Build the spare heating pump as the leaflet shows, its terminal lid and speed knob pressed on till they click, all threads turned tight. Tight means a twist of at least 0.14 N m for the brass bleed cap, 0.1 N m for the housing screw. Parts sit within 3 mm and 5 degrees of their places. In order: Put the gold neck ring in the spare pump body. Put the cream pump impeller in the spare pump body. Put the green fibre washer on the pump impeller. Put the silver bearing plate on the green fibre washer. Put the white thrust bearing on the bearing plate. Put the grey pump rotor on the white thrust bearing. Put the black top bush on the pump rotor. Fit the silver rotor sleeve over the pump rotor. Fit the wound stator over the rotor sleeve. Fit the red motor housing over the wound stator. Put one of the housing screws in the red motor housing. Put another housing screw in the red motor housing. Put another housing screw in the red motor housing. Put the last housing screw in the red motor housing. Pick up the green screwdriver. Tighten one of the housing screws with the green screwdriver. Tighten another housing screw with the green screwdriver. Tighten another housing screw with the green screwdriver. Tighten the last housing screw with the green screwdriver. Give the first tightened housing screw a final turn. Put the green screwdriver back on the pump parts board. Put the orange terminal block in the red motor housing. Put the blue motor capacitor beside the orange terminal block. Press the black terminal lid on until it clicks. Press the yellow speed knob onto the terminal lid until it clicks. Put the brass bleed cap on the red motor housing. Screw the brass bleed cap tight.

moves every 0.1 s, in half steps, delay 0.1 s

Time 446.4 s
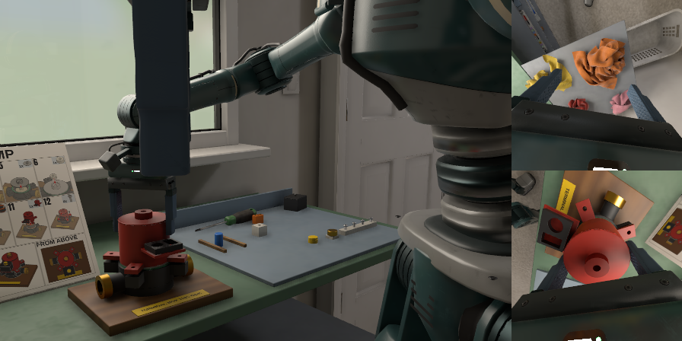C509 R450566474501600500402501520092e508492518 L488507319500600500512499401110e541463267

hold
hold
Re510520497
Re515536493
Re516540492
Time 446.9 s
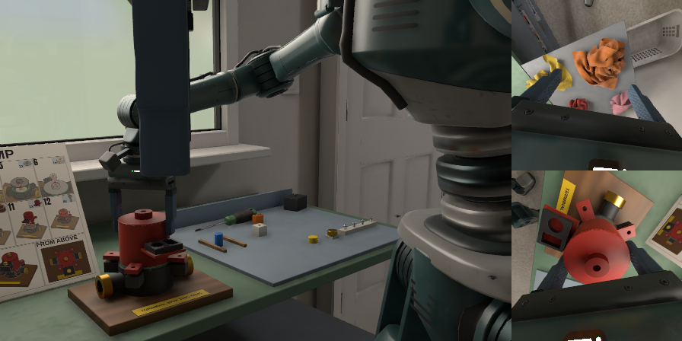C509 R450566474501600500402501520092e508493518 L488507319501600500512499401110e541463267

Re514540490
Re515540489
Re515542486
Re516544482
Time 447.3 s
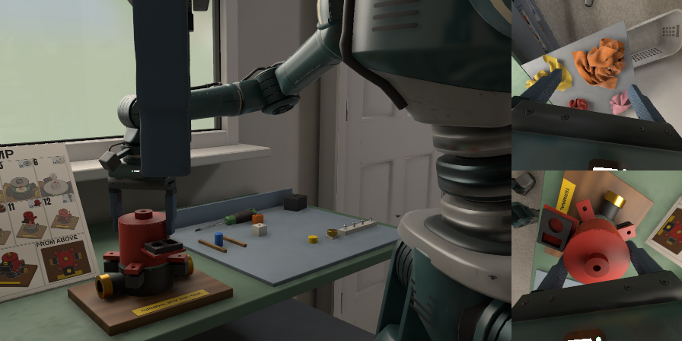C509 R450566474501600500402501520092e511502516 L488507319501600500512499401110e541463267

Re515546479
R498500499e515548476
Re515548472
Re514544470
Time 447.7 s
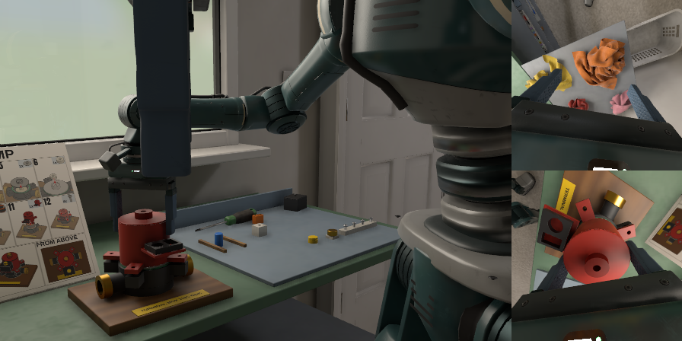C509 R450566474501600500402501520092e515512512 L488507319501600500512499401110e541463267

hold
hold
hold
R500498500
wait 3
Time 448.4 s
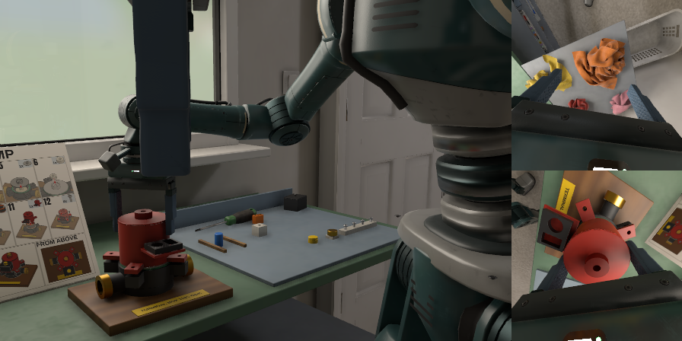C509 R450566474501600500402501520092e516517508 L488507319501600499512499401110e541463267

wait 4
R500500500500500500511
hold
hold
hold
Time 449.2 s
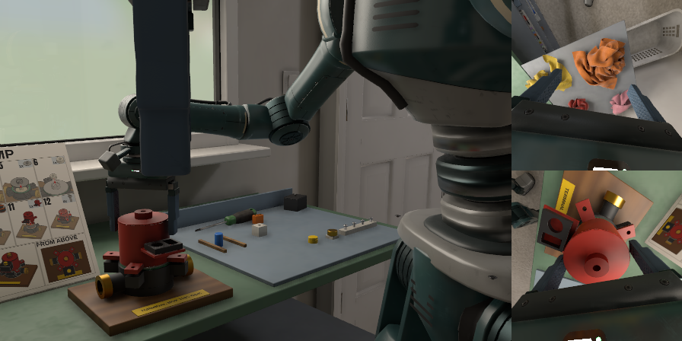C509 R450566474501600500402501520103e516517508 L488507319500600500512499401110e541463267

R500500500
R501484498
R501464498
R500450500
R502448501
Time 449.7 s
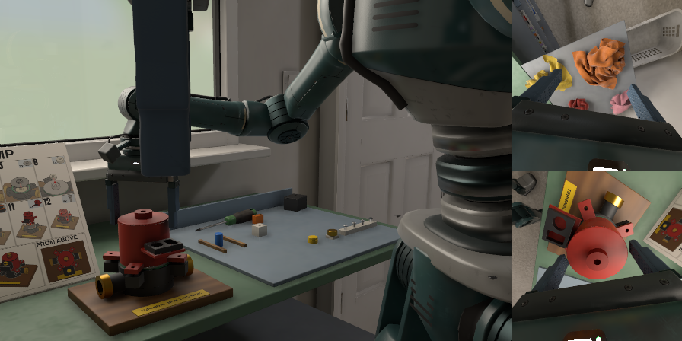C509 R450561474501600500402501520103e516516509 L488507319501600500512499401110e541463267

R520462514497500500500
R543482533494500501500
R561498548490502503500
R568506553489502505500e589442568
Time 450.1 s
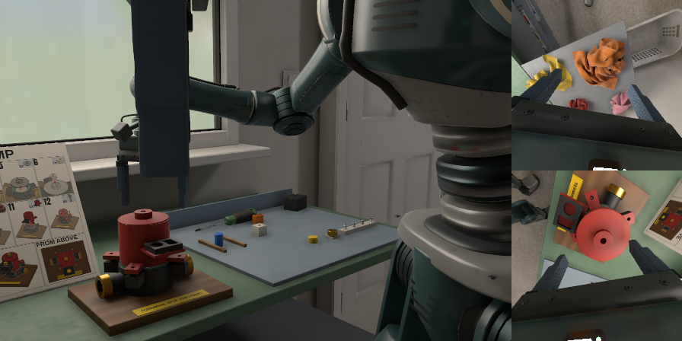C509 R456555479500600497402500520103e519513513 L488507319501600500512500401110e541463267

R566510552489502505500e587426564
R559508544489500505500e582444543
R554508538491500506500e583486517
R556510542491502506500e595530491
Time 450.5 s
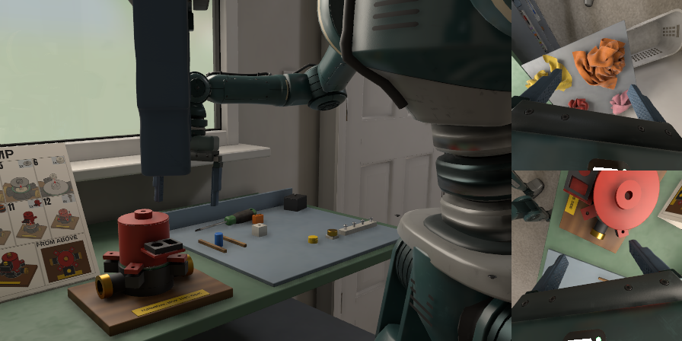C509 R469556489495599489402498521103e538500526 L488507319501600500512500401110e541463267

R567514555491504509500e619558467
R579518566492504511500e633550454
R584518572492504514500
R583518573497504515500
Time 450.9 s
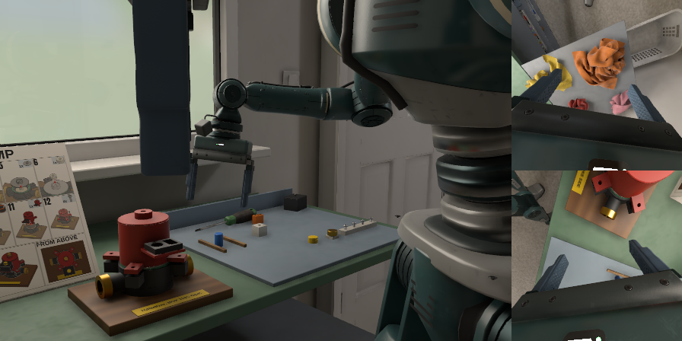C509 R484559501487598482403491524103e562509520 L488507319500600500512500401110e541463267

R583518573500504514500
R583518573504504512500e591514434
R584520575506504512500e575524426
R584522572509506509500e556530424
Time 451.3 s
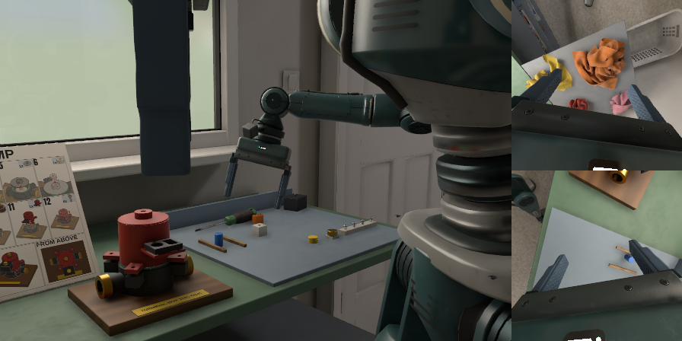C509 R502562516476596483406481527103e585511508 L488507319501600500512499401110e541463267

R584522572510506507500e543520435
R584522572510504503500e529518445
R586522573510504500500e523508460
R586522573510504497500e512512469
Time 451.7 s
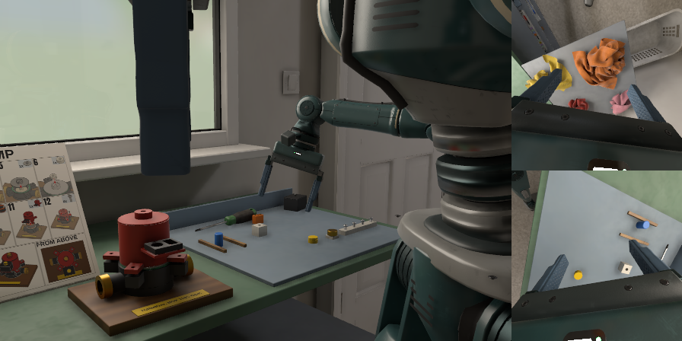C509 R520567532471595490407475529103e595516493 L488507319500600500512499401110e541463267

R587522574512504494500e507508480
R586524573510504490500
R587524571508504489500
R587522574508504486500e496496509
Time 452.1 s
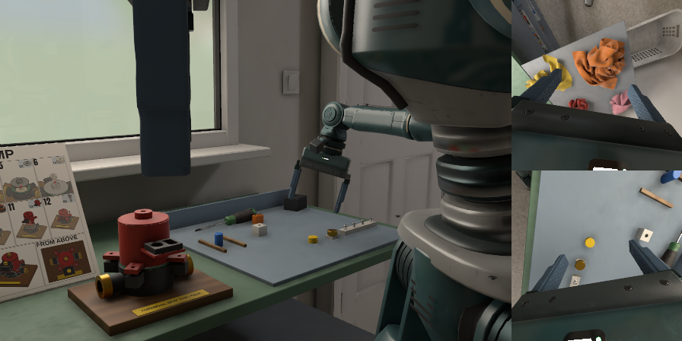C509 R539572547476597497407478530103e597517489 L488507319501600500512499401110e541463267

R588524572506504485500e487502515
R588526570503504482500
R588526570503504482500
R588526570500502483500
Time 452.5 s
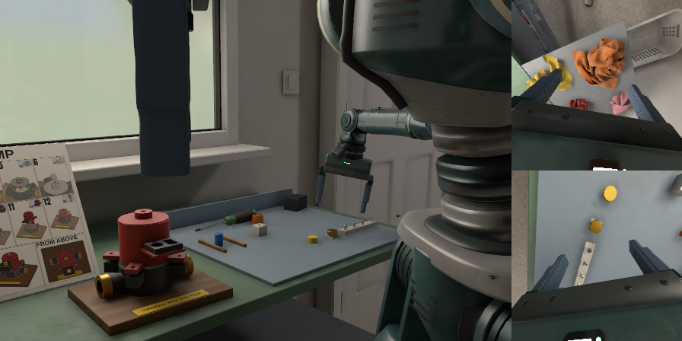C509 R558577562487599500406487532103e596515493 L488507319500600500512500401110e541463267

R586528569500502483500
R578528563500502486500
R565528551500504490500
R547524538500502493500
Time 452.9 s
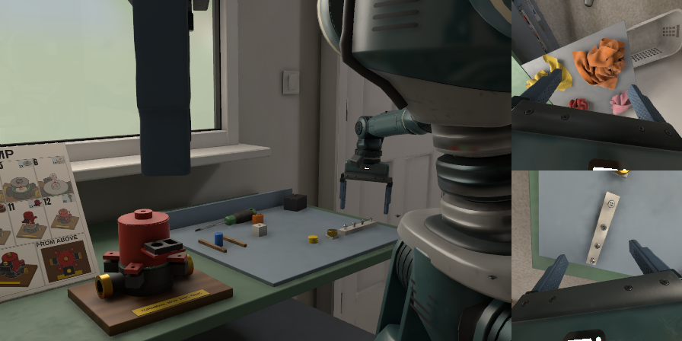C509 R575583576497600500406497533103e591511503 L488507319501600500512500401110e541463267

R522514521
hold
hold
hold
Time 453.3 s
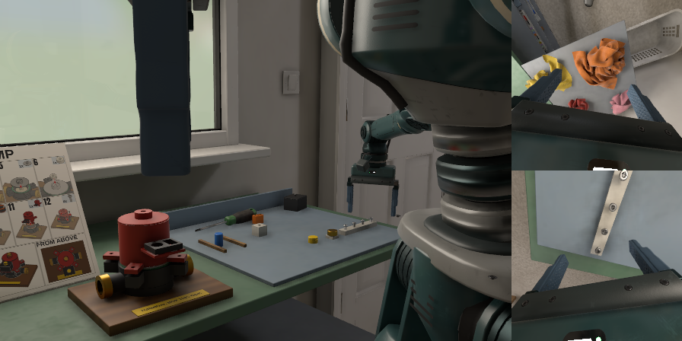C509 R580585579499600500406499533103e587509508 L488507319501600500512499401110e541463267

R499512502500502500460
R499524502498502499460
R497526500498500499460
R497520500500500500460
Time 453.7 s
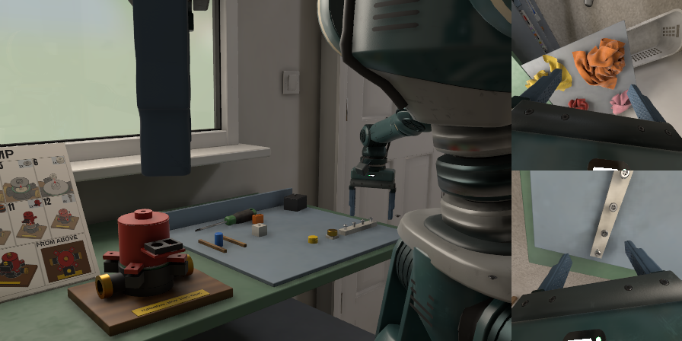C509 R580588579500600499406500534085e585510508 L488507319500600500512499401110e541463267

R500510500503500500460
R500504500500500500460
R500500500500500500460
hold
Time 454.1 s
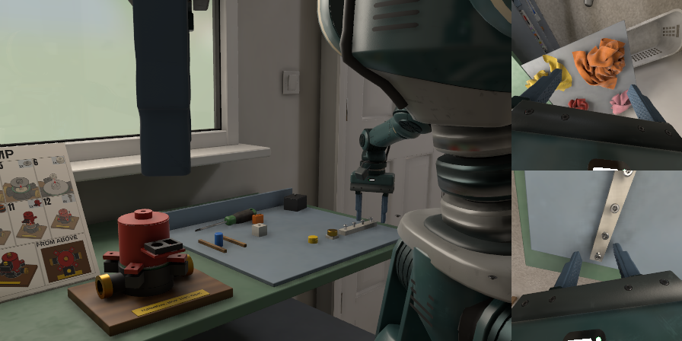C509 R580590579500600500406500534049e584511509 L488507319500600500512499401110e541463267

hold
hold
hold
R500500500500500500486
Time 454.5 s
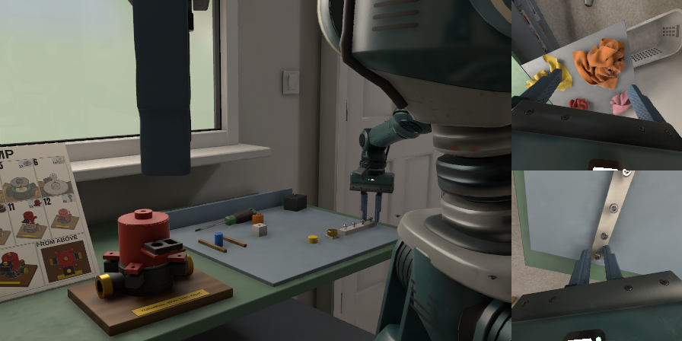C509 R580590579500600500406500534022e584511509 L488507319500600500512499401110e541463267

hold
hold
hold
R500498500
R500482500500500500497
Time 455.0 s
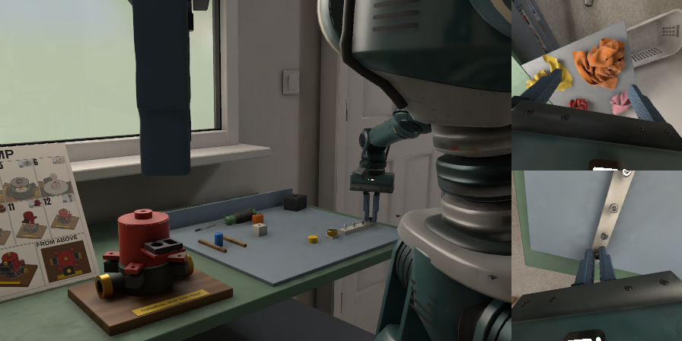C509 R580590579500600500406500534010e584511509 L488507319500600500512499401110e541463267

R498466496
R489462480
R477466459500502500500
R458466441
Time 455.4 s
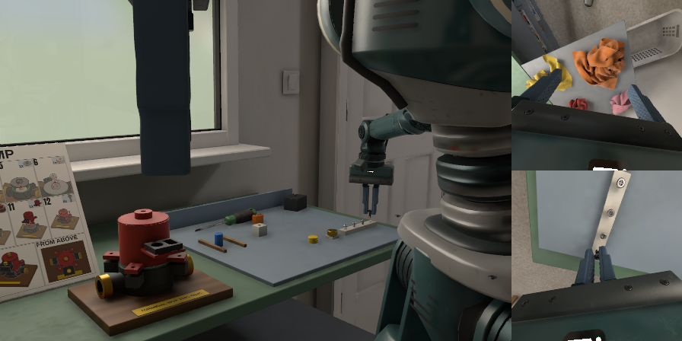C509 R578584577500600500406500534010e588510506 L488507319501600499512499401110e541463267

R442464430499502502500e528526446
R433464425499504502500e517532448
R429466427e510526458
R424466427498502499500
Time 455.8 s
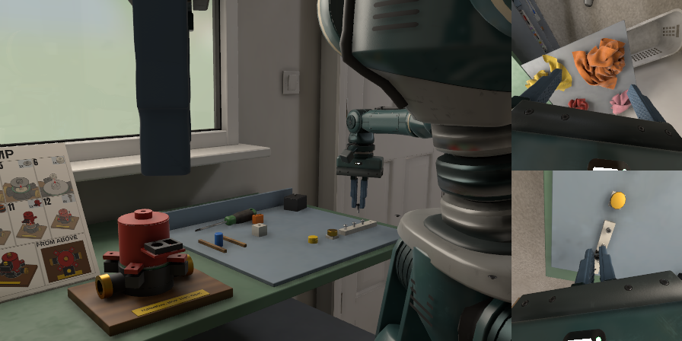C509 R566576562500600501407500537010e595514495 L488507319500600499512499401110e541463267

R424468427498504499500
R423470426
R423470426499502502500
R423470428499502502500e495510497
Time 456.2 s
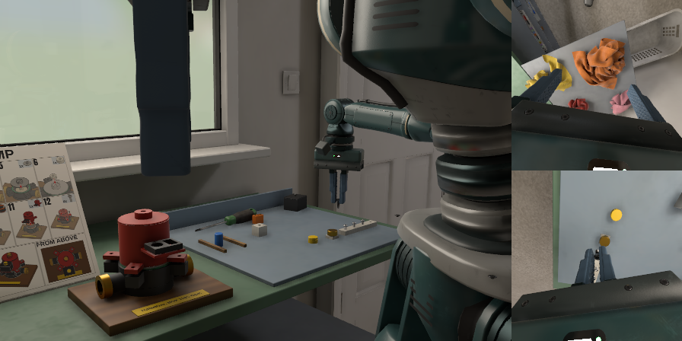C509 R550569547501600500408500538010e596518489 L488507319501600499512499401110e541463267

R423470428499504502500e491508506
R422472427e480514508
R420472429497502500500e472516512
R422472430498504499500e477498533
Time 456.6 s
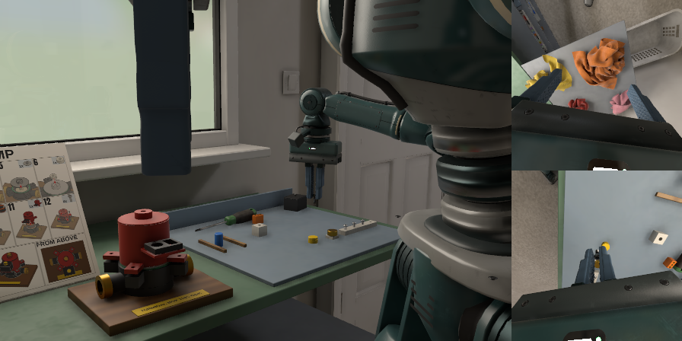C509 R533563531500600500408500540010e594521489 L488507319500600499512499401110e541463267

R420474429e476486547
R423476428499502502500e471482555
R422476427499502502500e459480562
R422478427499504502500e448470573
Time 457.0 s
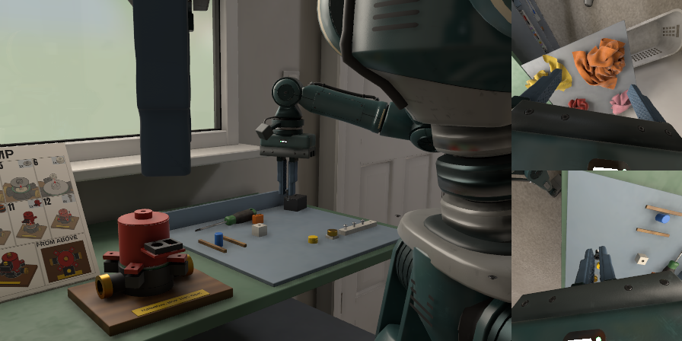C509 R517557516500600500409500542010e588519497 L488507319501600499512499401110e541463267

R420478429e434458583
R419480428497502500500e416446590
R419480428497504500500e398452578
R419482428e387470555
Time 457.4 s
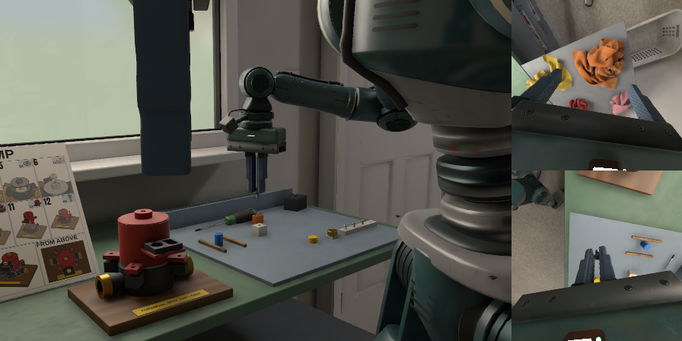C509 R500553501501600500410501544010e574511515 L488507319500600499512499401110e541463267

R419484428499504502500
R424486434
R430488440497502500500e392476517
R433490445497504500500
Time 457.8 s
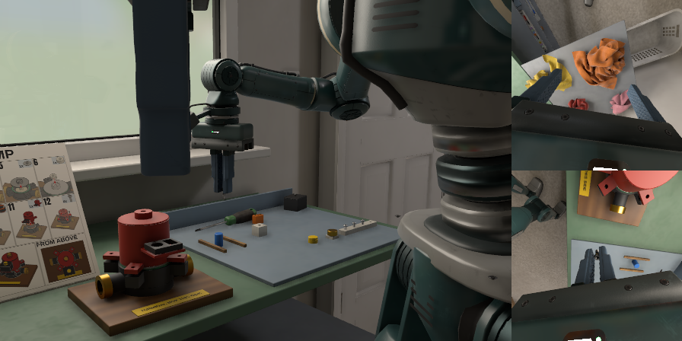C509 R484550486501600500411501546010e550505524 L488507319500600499512499401110e541463267

R434494448
R431496446499504502500
R426500438e411544449
R421502432499502502500
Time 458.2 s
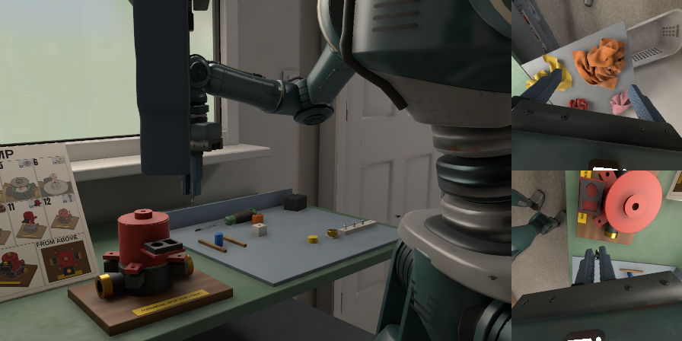C509 R470549475501600500412501548010e530508521 L488507319500600499512499401110e541463267

R417510431499502502500
R418520432500504500500
R427542441
R440562453499502502500
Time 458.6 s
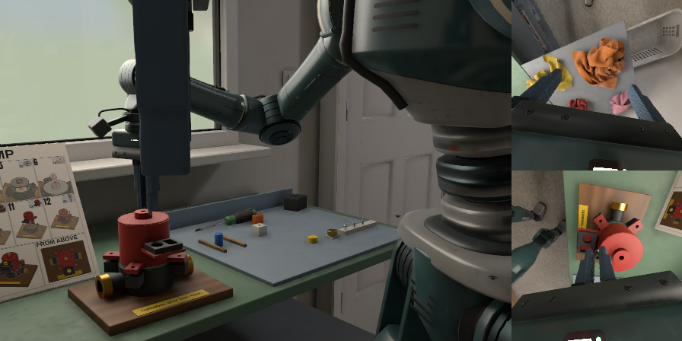C509 R452552460501600500413501550010e512516506 L488507319500600499512499401110e541463267

R466574476499502502500
R489574495499502502500
R504562508499502502500
R509544511
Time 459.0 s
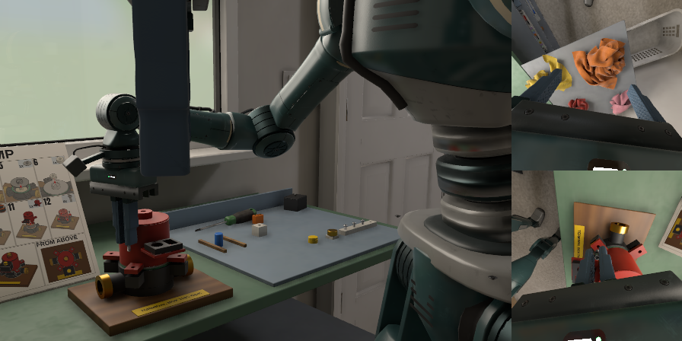C509 R447567456501600500414501551010e507521497 L488507319500600499512499401110e541463267

R506524509
hold
hold
R500500500
hold
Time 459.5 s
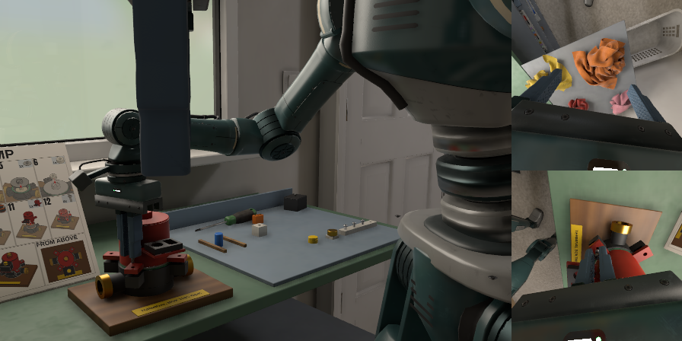C509 R448571457501600499414501551010e510523498 L488507319501600500512499401110e541463267

R500504500
R500508500
R500510500
R500512500
R500512500
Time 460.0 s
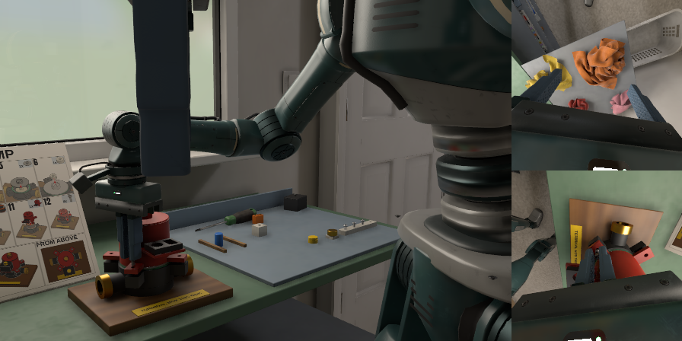C509 R448573457501600499414501551010e511523497 L488507319501600500512499401110e541463267

R500512500
R500510500
R501510498
R501510498
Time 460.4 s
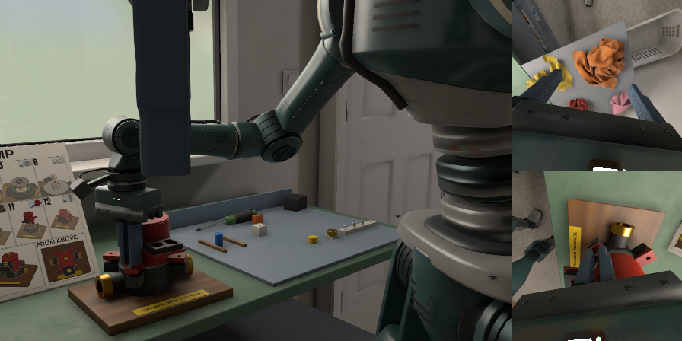C509 R447575457501600499414501551010e511524497 L488507319500600500512499401110e541463267

R500510500
R500508500
hold
hold
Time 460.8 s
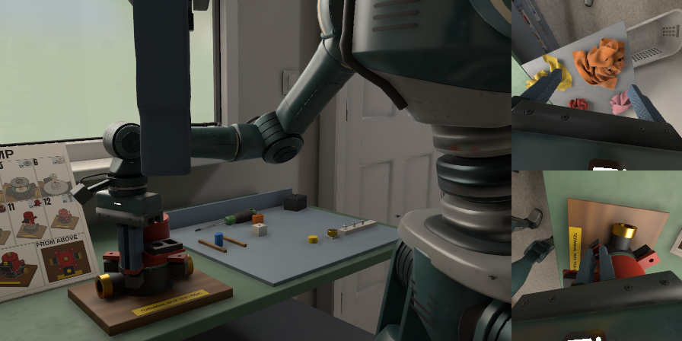C509 R448577457501600499414501551010e511524497 L488507319500600500512499401110e541463267

R500502500500500500504
hold
R500498500
R499488502
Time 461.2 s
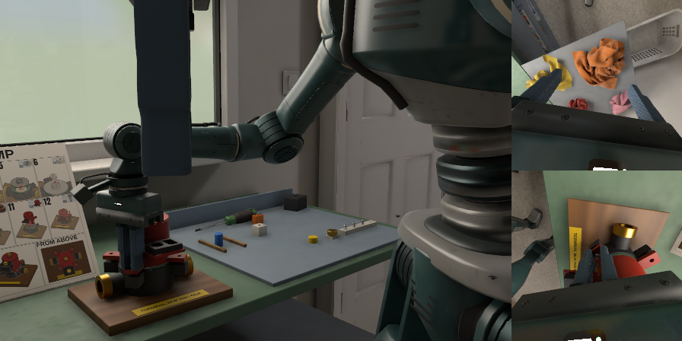C509 R448577457501600499414501551014e511524497 L488507319500600500512499401110e541463267

R497474498
R493464493497496500500
R493450490496490499500
R496434492494488501500
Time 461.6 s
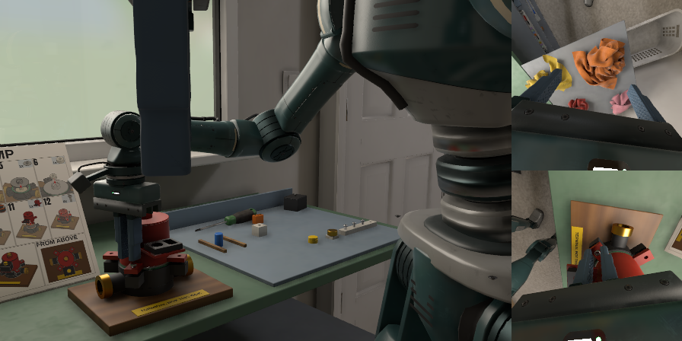C509 R447571456501600498413502550014e510523497 L488507319501600500512499401110e541463267

R512424504492486501500
R539426525489482502500
R561438546486480502500
R574460558487480505500
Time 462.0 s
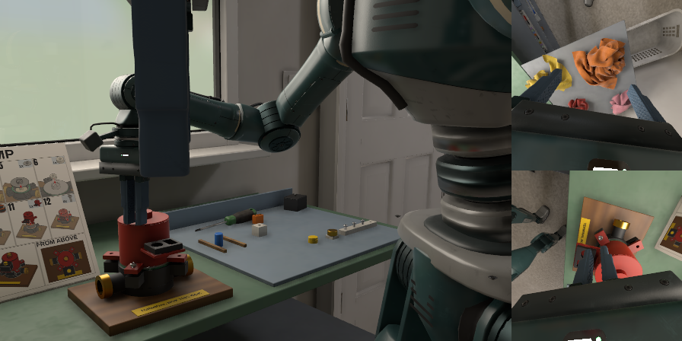C509 R452556459500600491408503539014e511520502 L488507319501600500512500401110e541463267

R576478562488480506500
R572488558491482506500
R563494552491484506500e586426569
R558500546491486509500e587440550
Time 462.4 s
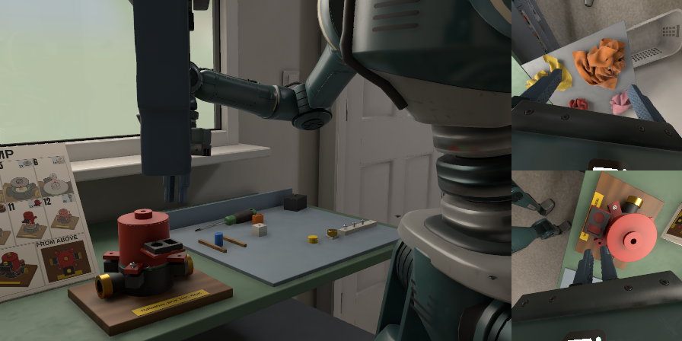C509 R467551471496598483403501526014e529510519 L488507319501600500512500401110e541463267

R555502544493486510500e591482518
R554504545496486509500e600530487
R561508556496486512500e616538472
R571512565500486514500e629534459
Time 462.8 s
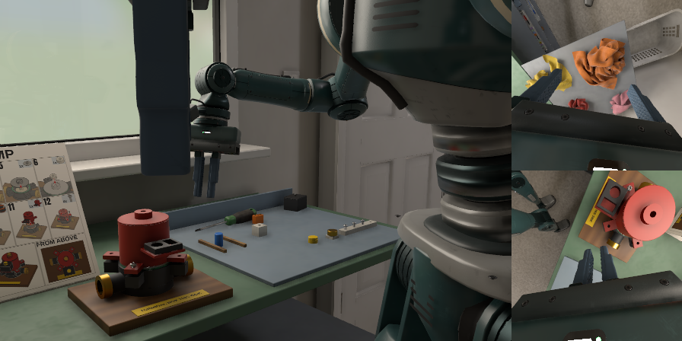C509 R478551481491597477401494516014e549505524 L488507319501600500512500401110e541463267

R580514574503484517500e635524448
R579516576504482518500
R579520576510484517500e616504437
R579522578514484515500e597520419
